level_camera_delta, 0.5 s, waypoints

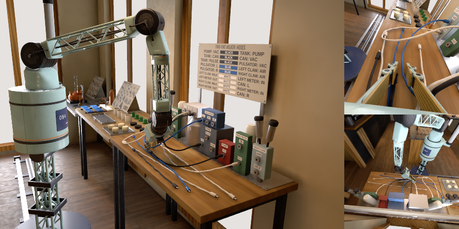R -114 605 1646, -21 69 69, 89 -16 43, 28. Base. Camera 639, 1 24 97, 100 -2 0

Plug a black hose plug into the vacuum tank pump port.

R508505495491500516501 B500500500
